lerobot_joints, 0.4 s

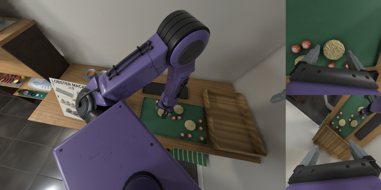R joints 152 31 50 92 -4 -111 79, 468 -161 1278, 0 0 -100, 0 100 0, 94. L joints 130 -17 12 121 13 -8 30, 367 137 854, 0 0 -100, -32 95 0, 84. Torso joints 819. Base. Head 49 60. Camera 94 50 1518, 33 37 -87, 75 -66 0
{"right_j1.pos": 152.0, "right_j2.pos": 30.5, "right_j3.pos": 50.4, "right_j4.pos": 91.8, "right_j5.pos": -4.2, "right_j6.pos": -111.3, "right_j7.pos": 78.9, "right_grip.pos": 100, "left_j1.pos": 130.4, "left_j2.pos": -17.1, "left_j3.pos": 12.3, "left_j4.pos": 121.3, "left_j5.pos": 13.3, "left_j6.pos": -8.2, "left_j7.pos": 30.4, "left_grip.pos": 90, "t1.pos": 818.7, "forward.pos": 0.0, "left.pos": 0.0, "turn_left.pos": 0.0, "pan.pos": 48.7, "tilt.pos": 60.1}

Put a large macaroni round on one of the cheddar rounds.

{"right_j1.pos": 152.0, "right_j2.pos": 30.5, "right_j3.pos": 50.4, "right_j4.pos": 91.8, "right_j5.pos": -4.2, "right_j6.pos": -111.3, "right_j7.pos": 78.9, "right_grip.pos": 100, "left_j1.pos": 130.5, "left_j2.pos": -17.6, "left_j3.pos": 12.3, "left_j4.pos": 121.0, "left_j5.pos": 13.7, "left_j6.pos": -9.0, "left_j7.pos": 30.8, "left_grip.pos": 68, "t1.pos": 818.7, "forward.pos": 0.0, "left.pos": 0.0, "turn_left.pos": 0.0, "pan.pos": 48.5, "tilt.pos": 60.1}
